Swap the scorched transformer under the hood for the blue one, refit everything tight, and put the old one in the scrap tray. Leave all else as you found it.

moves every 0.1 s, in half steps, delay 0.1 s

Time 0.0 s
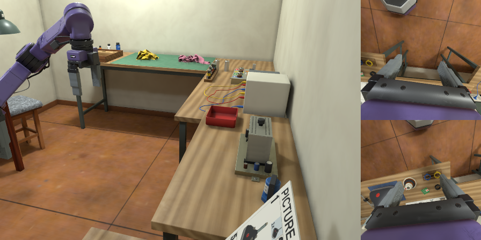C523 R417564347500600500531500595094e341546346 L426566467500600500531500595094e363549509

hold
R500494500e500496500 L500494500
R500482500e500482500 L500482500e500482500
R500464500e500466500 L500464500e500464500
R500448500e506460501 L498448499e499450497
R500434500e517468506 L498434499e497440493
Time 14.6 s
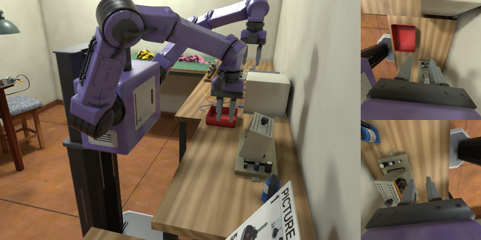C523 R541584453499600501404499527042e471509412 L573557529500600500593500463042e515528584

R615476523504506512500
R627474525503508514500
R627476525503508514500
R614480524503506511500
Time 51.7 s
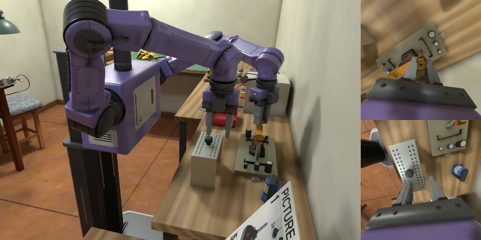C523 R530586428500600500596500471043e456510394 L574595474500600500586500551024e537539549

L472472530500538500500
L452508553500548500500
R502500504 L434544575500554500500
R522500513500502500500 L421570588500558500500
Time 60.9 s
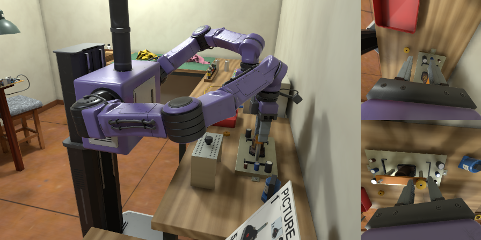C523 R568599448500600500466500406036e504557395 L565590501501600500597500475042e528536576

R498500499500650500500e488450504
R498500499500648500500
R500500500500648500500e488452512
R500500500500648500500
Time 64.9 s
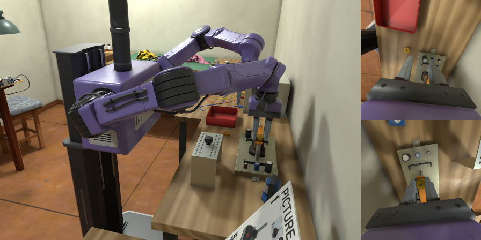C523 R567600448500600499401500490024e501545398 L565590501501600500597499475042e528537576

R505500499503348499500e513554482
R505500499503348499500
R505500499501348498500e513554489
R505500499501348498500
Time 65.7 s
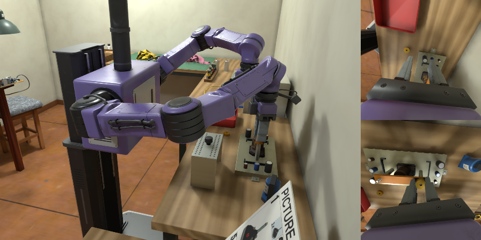C523 R567599448500600500522500402024e505562395 L565590501501600500597499475042e528537576

R505494499502348501500e512552512
R505492499502348501500
R505490499503348499500
R505490499503358499500e509546517 Le502500501
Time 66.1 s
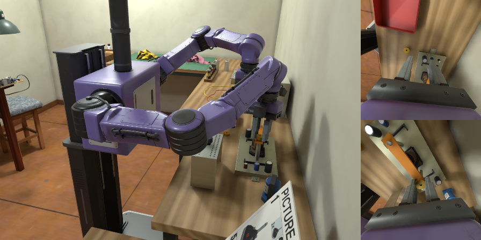C523 R567599448499600500594501466024e506570397 L565590501501600500597500475042e528537576

R505490499501398498500
hold
R505490499502480497500
hold
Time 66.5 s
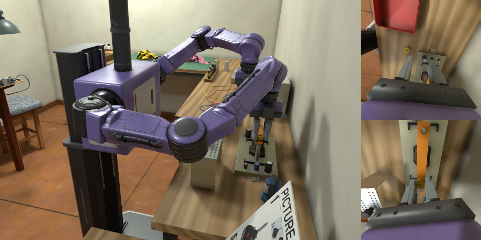C523 R567599448499600500600501498024e507575399 L565590501501600500597499475042e528537576

hold
hold
R505490499501500498512
hold
hold
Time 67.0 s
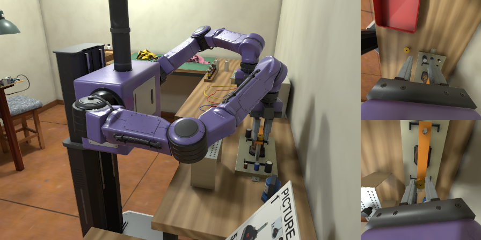C523 R567598448499600500600501499036e507574399 L565590501501600500597500475042e528537576

hold
R500502500500508500500
R500502500500550500500
R500500500500596500500
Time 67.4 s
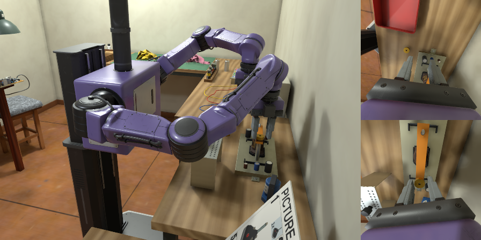C523 R568598448500600500600501491036e507573399 L565590501500600500597500475042e528537576

R501500498500630500500e490460482
R499500497501644498500
R498500499500648500500e489456487
R500500500500650500500
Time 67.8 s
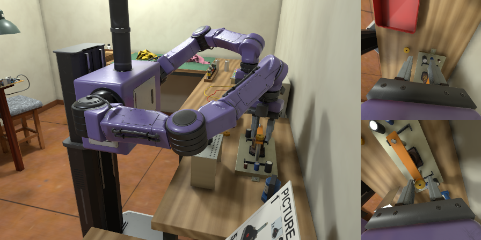C523 R567599448500600500561500421036e505566396 L565590501501600500597500475042e528537576

R500500500500650500500e488452493
R500500500500650500500
R500500500500648500500e488452500
R501498498500648500500
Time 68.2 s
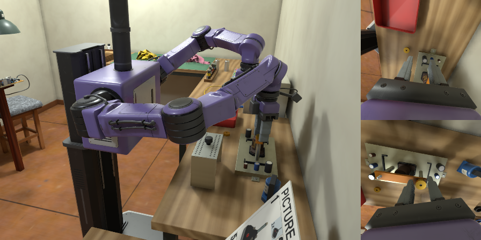C523 R567599448500600500487500401036e504557395 L565590501500600500597500475042e528537576

R500500500500648500500e490454505
R500500500500650500500
R500500500500650500500e488454512
R500500500500648500500
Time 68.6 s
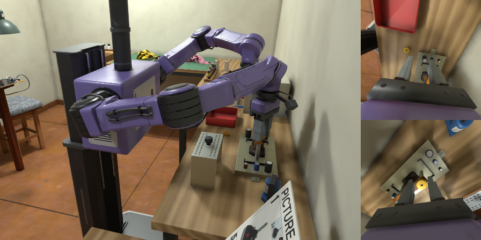C523 R568599448500600500409500458036e501548397 L565590501501600500597500475042e528537576

R498500499500648500500e488456516
R498500499500648500500
R498500499500650500500e487454522
R500500500500650500500
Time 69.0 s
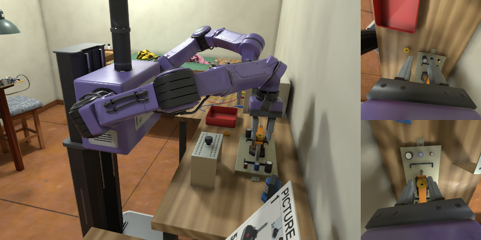C523 R567599448500600500406500534036e499540400 L565590501500600500597500475042e528537576

R500500500500648500500e488458528
R500498500500648500500
R500500500500648500500e485460533
R500500500500650500500
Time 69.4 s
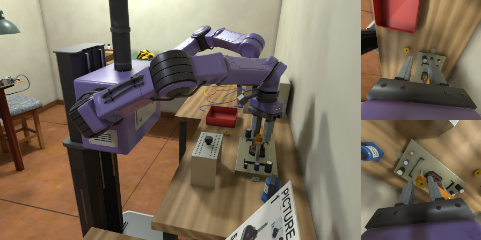C523 R567599448500600500468500595036e497532405 L565590501500600500597500475042e528537576

R500500500500650500500e486464538
R500500500500648500500
R500500500500648500500
R498500499500648500500e484468546
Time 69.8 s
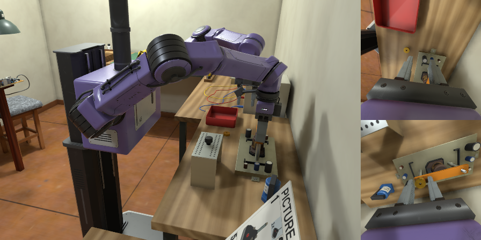C523 R567599448499600500554500584036e494526413 L565590501501600500597500475042e528537576

R500500500500650500500
R500500500500640500500
R500500500500600500500
R501498498500552500464
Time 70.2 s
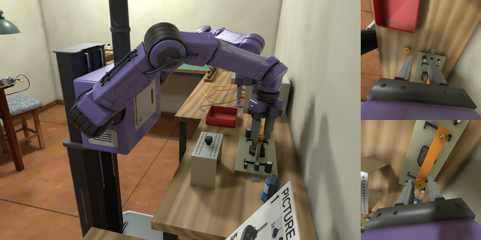C523 R567599448499600500599501513036e492521421 L565590501500600500597500475042e528537576

hold
R504500498
R505500499
R505500499499490497500
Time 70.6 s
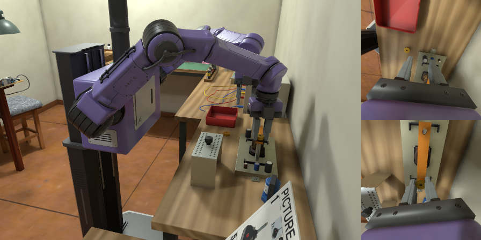C523 R567599448499600500600501499024e491521422 L565590501501600500597499475042e528537576

R505500499499448497500e506510475
R505500499501400498500
R505500499501366498500
R505500499501352498500e517530445
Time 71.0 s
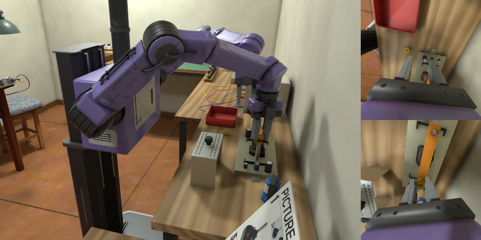C523 R567599448499600500594501533024e492523417 L565590501501600500597499475042e528537576

R505500499501350498500
R505500499501348498500
R505500499500348500500e517542452
R505500499500348500500
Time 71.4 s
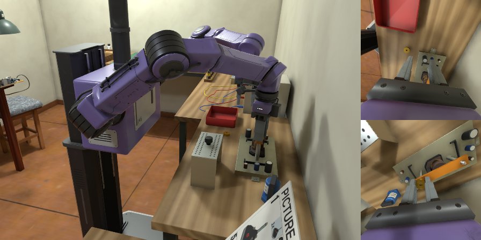C523 R567599448499600500534501594024e495529409 L565590501501600500597499475042e528537576

R505500499502348501500
R505500499502348501500e517546461
R505500499503348499500
R505500499503348499500e516550465
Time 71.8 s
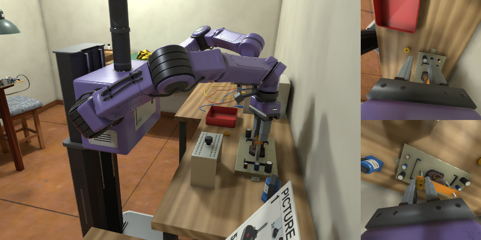C523 R567599448499600499439500579024e498536402 L565590501501600500597499475042e528537576

R505500499503348499500
R505500499501348498500e517552475
R505500499501348498500
R505500499500348500500e514556480
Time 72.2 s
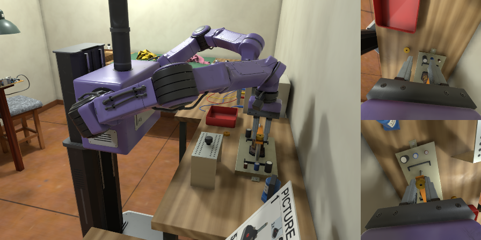C523 R567599448500600499401500512024e500544398 L565590501501600500597499475042e528537576

R505500499500348500500
R505500499502348501500
R505500499500348500500e513554489
R505500499500348500500
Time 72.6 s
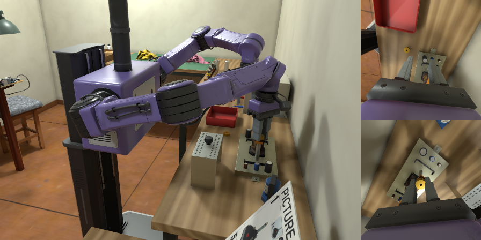C523 R567599448500600499429500430024e502552396 L565590501501600500597499475042e528537576

R505500499501348498500e513556494
R505500499501348498500
R505500499503348499500e512554503
R505498499502348501500
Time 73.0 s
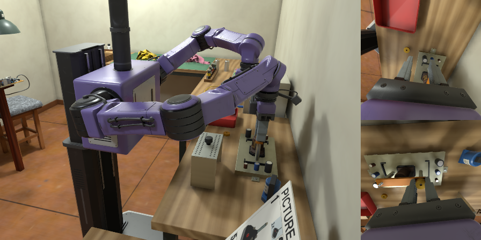C523 R567599448500600500511500401024e504561395 L565590501501600500597499475042e528537576

R505496499502350501500e509552508
R505492499501350498500
R505490499503348499500e511550516
R505490499503356499500e510548518
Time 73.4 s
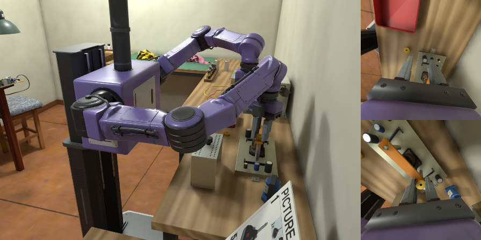C523 R567599448499600500590500456024e506569397 L565590501501600500597500475042e528537576

R505490499503398499500
hold
hold
R505492499501494498500
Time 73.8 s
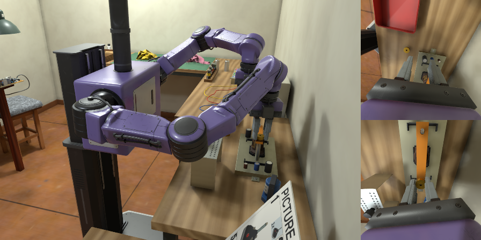C523 R567599448499600500600501498024e507574399 L565590501501600500597500475042e528537576

hold
hold
R505492499501498498512
hold
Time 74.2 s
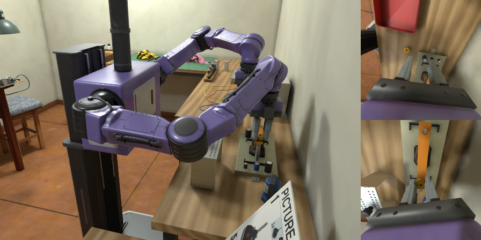C523 R567599448499600500600501499027e507574399 L565590501501600500597499475042e528537576

hold
R501498498501500498500
R499500497501508498500
R499500497500550500500
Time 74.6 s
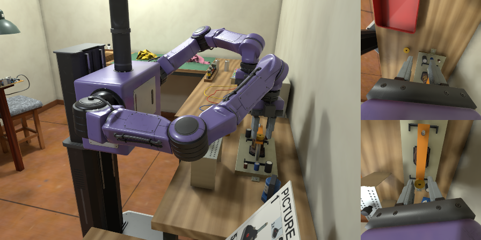C523 R568598448500600500600500499036e507574399 L565590501500600500597500475042e528537576

R500500500500598500500e494466487
R500498500500632500500
R500500500500644500500e493454489
R501500498500648500500
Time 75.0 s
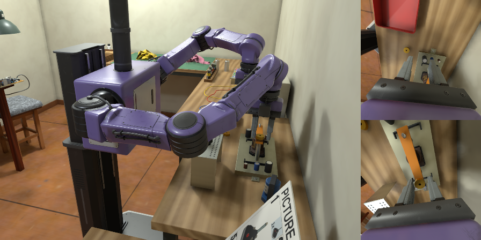C523 R567598448500600500584500446036e506567396 L565590501500600500597500475042e528537576

R501500498500650500500e489454491
R500500500500650500500
R499500502500648500500e491454499
R500500500500648500500
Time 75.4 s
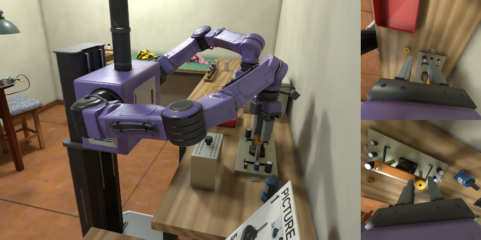C523 R567598448500600500498500400036e504558395 L565590501501600500597500475042e528537576

R500500500500648500500e489454503
R501500498500650500500
R498500499500650500500e488450509
R498500499500648500500
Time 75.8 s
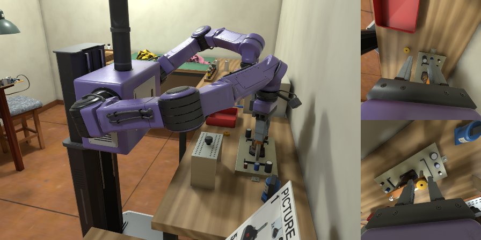C523 R568599448500600500428500430036e502550396 L565590501500600500597500475042e528537576

R500500500500648500500e487456513
R500500500500648500500
R500500500500650500500e488456521
R500498500500650500500
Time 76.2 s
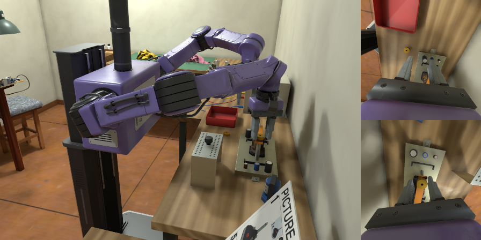C523 R567599448500600500401500512036e499542399 L565590501500600500597500475042e528537576

R500500500500648500500e487458525
R500500500500648500500
R498500499500648500500e487460529
R498500499500650500500
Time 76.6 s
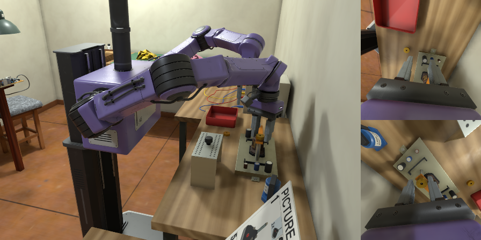C523 R568599448500600500448500585036e497534404 L565590501501600500597500475042e528537576

R500500500500650500500
R500500500500650500500e485462540
R500500500500648500500
R500500500500648500500
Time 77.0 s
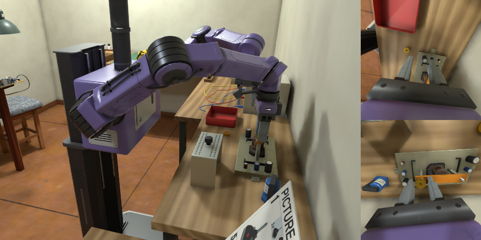C523 R567599448499600500545500589036e494527411 L565590501501600500597500475042e528537576

R500500500500648500500e484470546
R500500500500648500500
R500500500500640500500
R501500498500600500500
